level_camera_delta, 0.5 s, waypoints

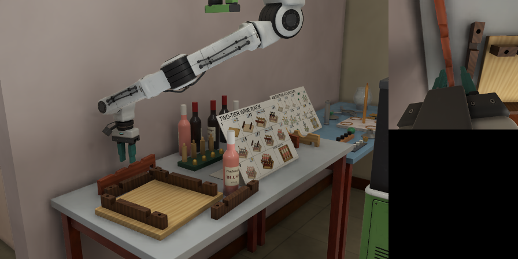R -272 523 1446, 1 100 0, 89 -1 -45, 36. Base. Camera 619, -1 27 96, 100 3 0

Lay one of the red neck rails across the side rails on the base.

R496516520500510500500 B500500500
